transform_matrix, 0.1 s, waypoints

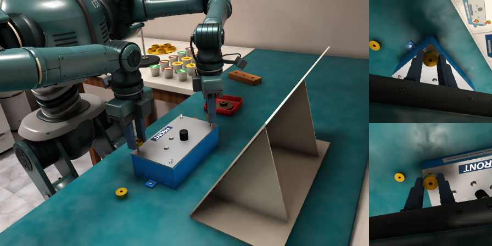R 349 -97 99, -1 1 -100, -2 100 1, 25. L 448 95 99, 0 -1 -100, 58 -81 0, 25. Base. Camera 806 -548 487, -50 72 -49, 84 54 -7
right matrix: -1.000 -0.015 -0.011 0.349 -0.016 1.000 0.006 -0.097 0.011 0.006 -1.000 0.099; gripper: 0.025
left matrix: 0.812 0.584 0.000 0.448 0.584 -0.812 -0.006 0.095 -0.003 0.005 -1.000 0.099; gripper: 0.025
base: 0.000 0.000 0.000

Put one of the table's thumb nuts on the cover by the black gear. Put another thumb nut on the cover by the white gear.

right matrix: -1.000 -0.015 -0.011 0.349 -0.016 1.000 0.006 -0.097 0.011 0.006 -1.000 0.090; gripper: 0.019
left matrix: 0.817 0.576 0.000 0.448 0.576 -0.817 -0.005 0.095 -0.003 0.004 -1.000 0.091; gripper: 0.019
